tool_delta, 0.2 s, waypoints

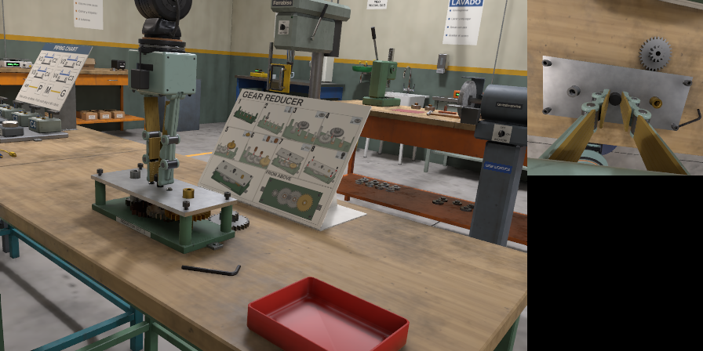R -197 243 954, 0 100 0, 75 0 -66, 25. Base. Camera 356, 2 24 97, 100 -7 0

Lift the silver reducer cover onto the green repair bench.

R500500476500500500475 B500500500
